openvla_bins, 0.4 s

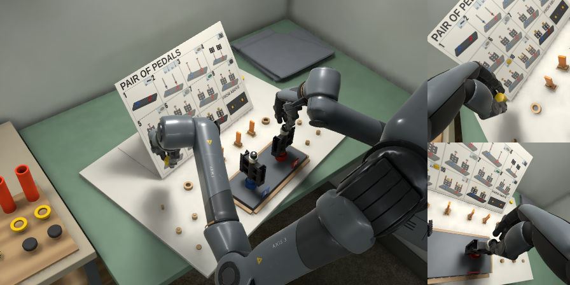R 195 -57 1299, -1 72 70, -40 -64 65, 15, tips 17 30 125, 25 61 125, 6 61 124, -14 42 57. L -116 42 1256, -1 71 71, 43 64 -64, 17, tips 15 -29 123, 25 -62 125, 6 -63 124, -14 -43 56. Base. Camera 1045, 0 -71 -71

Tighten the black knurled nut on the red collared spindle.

118 86 161 129 121 119 91 128 123 127 129 134 128 128 134 128 128 127 135 198 115 111 128 139 138 6 129 128 128 128 128 128 128 128 128 128 128 128 128 128 128
